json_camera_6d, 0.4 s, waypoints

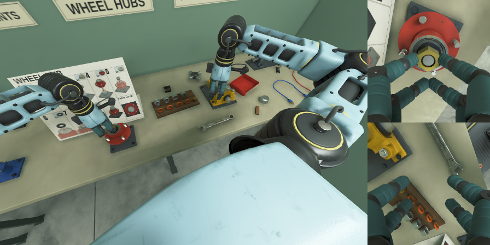R 136 -137 535, 0 53 85, -18 84 -52, 48, tips 18 -33 131, 19 32 131, -19 32 131, -19 -32 131. L -318 27 508, 0 53 85, 64 66 -40, 21, tips 18 18 130, 19 -19 131, -19 -6 126, -19 6 127. Base. Head -35 58. Camera 570, 0 -53 -85
{"right": {"position": [0.136, -0.137, 0.535], "rotation": [0.983, 0.155, -0.094, -0.181, 0.835, -0.519], "gripper": 0.048, "thumb": [0.018, -0.033, 0.131], "index": [0.019, 0.032, 0.131], "middle": [-0.019, 0.032, 0.131], "ring": [-0.019, -0.032, 0.131]}, "left": {"position": [-0.318, 0.027, 0.508], "rotation": [0.771, -0.542, 0.335, 0.637, 0.656, -0.405], "gripper": 0.021, "thumb": [0.018, 0.018, 0.130], "index": [0.019, -0.019, 0.131], "middle": [-0.019, -0.006, 0.126], "ring": [-0.019, 0.006, 0.127]}, "base": [0.000, 0.000, 0.000], "head": [-0.603, 1.013]}

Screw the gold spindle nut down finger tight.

{"right": {"position": [0.137, -0.136, 0.534], "rotation": [0.982, 0.163, -0.097, -0.190, 0.832, -0.521], "gripper": 0.049, "thumb": [0.018, -0.033, 0.131], "index": [0.019, 0.033, 0.131], "middle": [-0.019, 0.032, 0.131], "ring": [-0.019, -0.032, 0.131]}, "left": {"position": [-0.322, 0.016, 0.515], "rotation": [0.993, 0.101, -0.061, -0.118, 0.843, -0.524], "gripper": 0.006, "thumb": [0.018, 0.005, 0.125], "index": [0.019, 0.005, 0.121], "middle": [-0.019, 0.001, 0.122], "ring": [-0.019, -0.001, 0.123]}, "base": [0.000, 0.000, 0.000], "head": [-0.602, 1.013]}
